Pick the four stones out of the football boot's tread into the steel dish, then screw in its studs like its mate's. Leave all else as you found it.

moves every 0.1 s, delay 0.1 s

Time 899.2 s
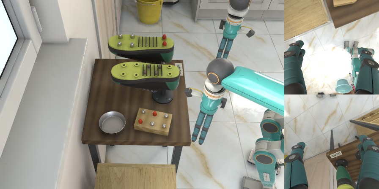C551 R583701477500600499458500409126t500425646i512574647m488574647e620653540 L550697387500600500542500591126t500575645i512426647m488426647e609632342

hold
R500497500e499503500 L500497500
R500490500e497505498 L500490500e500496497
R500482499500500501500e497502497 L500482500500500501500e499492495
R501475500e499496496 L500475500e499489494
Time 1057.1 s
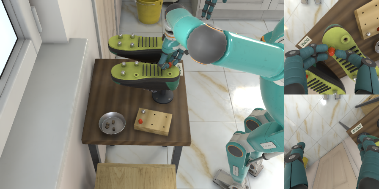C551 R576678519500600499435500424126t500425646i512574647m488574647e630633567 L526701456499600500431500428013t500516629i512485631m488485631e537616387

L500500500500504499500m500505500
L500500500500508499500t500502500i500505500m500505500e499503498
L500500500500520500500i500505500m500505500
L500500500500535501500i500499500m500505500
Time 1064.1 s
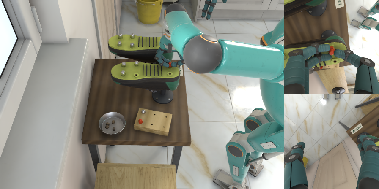C551 R576678519500600499435500424126t500425646i512574647m488574647e630633567 L526701456500600500595500470005t500514630i512489632m488493631e535622384

Lt500493496i500509495
Lt500497499i500503499m500501500
L500500501500499500500t500501500i500499500m500499500
L500500501500498500500t500502500i500498500m500497500
Lt500504500i500496500m500496500
L500499501500498500500t500504500i500496500m500495500
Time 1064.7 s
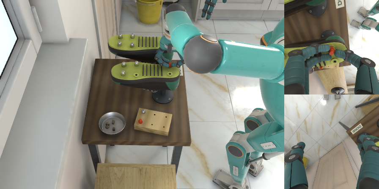C551 R576678519500600499435500424126t500425646i512574647m488574647e630633567 L526701456500600500596500471008t500515630i512488632m488492631e535622384

L500497501500496500500t500502500i500497500
L499490501500487500500i500498500m500496501
L497483497500475500500t500499500m500495501
L490484486500462500500i500500499m500497500
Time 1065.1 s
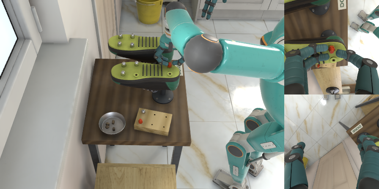C551 R576678519500600499435500424126t500425646i512574647m488574647e630633567 L525698456500600500599500484014t500518630i512484632m488488631e536621384

L483488475500453500500
L477494469500449500500
L475498466499448500500t500499500
L474500465499447500500
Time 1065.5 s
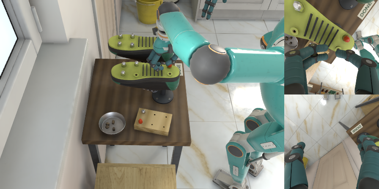C551 R576678519500600499435500424126t500425646i512574647m488574647e630633567 L518694445500600501586500551015t500517630i512485631m488485631e539622375

L474501465500448500500
L475503465500448500500
L476508467499448500500
L480519474499448501500
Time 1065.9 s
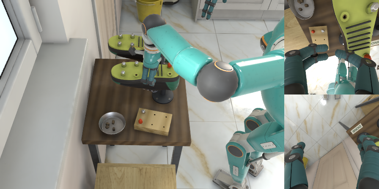C551 R576678519500600499435500424126t500425646i512574647m488574647e630633567 L506695430501600501525499597014t500516630i512485631m488485631e542626366

L486531482499449501500
L493539491500449500500
L497542497500449500500
L500540500500457500500
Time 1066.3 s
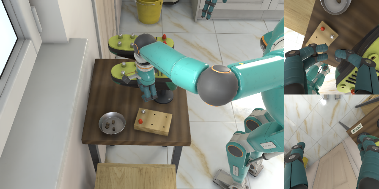C551 R576678519500600499435500424126t500425646i512574647m488574647e630633567 L501709423500600500451500587014t500516630i512485631m488485631e542628364

L501537501500468501500
L501531502500483501500
L500525501500494500500
L500519501
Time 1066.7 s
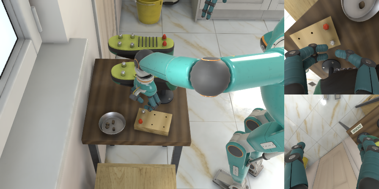C551 R576678519500600499435500424126t500425646i512574647m488574647e630633567 L501724424500600500421500561014t500516630i512485631m488485631e539627370

L500513501
L500506501
L500502500
hold
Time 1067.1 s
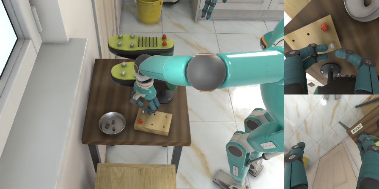C551 R576678519500600499435500424126t500425646i512574647m488574647e630633567 L501728424500600500421500561014t500516630i512485631m488485631e537627374

hold
L499506500
L498511499500501500500
L497512499
L497510499e497498510
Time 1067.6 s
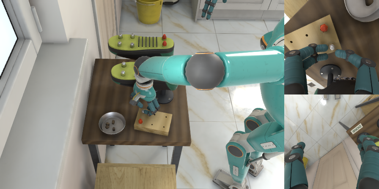C551 R576678519500600499435500424126t500425646i512574647m488574647e630633567 L501731424500600500421500562014t500516630i512485631m488485631e536627376

L499508499
L499505500
hold
hold
